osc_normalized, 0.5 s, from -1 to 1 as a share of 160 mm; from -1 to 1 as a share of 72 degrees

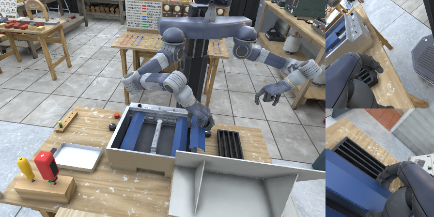R 522 -190 179, 1 0 -100, 34 94 1, 53, tips 15 12 125, 24 80 125, 6 80 125, -10 42 56, -22 42 51. L 400 219 172, 0 0 -100, 34 94 0, 66, tips 15 -6 125, 24 -87 126, 6 -87 125, -10 -40 66, -21 -39 60. Base. Camera 1122 -487 761, -77 18 -61, 19 98 4

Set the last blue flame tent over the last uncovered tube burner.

[-0.214, -0.667, 0.026, 0.000, 0.000, 0.000, 0.20, 0.000, 0.000, 0.000, 0.000, 0.000, 0.000, 0.000, 0.000, 0.000, 0.000, 0.000, 0.000, 0.000, 0.000, 0.000, 0.000, -0.002, 0.001, 0.000, 0.000, 0.000, -0.38, 0.000, 0.000, 0.000, 0.000, 0.000, 0.000, 0.000, 0.000, 0.000, 0.000, 0.000, 0.000, 0.000, 0.000, 0.000, 0.000, 0.000, 0.000]
